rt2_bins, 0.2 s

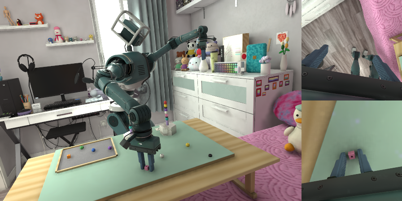R 380 -678 796, 0 0 -100, -99 16 0, 28. L 517 294 1134, 0 0 -100, 0 -100 0, 110. Base. Camera 649 -1224 1197, -37 90 -24, 93 35 -11

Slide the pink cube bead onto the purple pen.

0 128 128 127 128 128 128 190 128 128 128 128 128 128 0 128 128 128
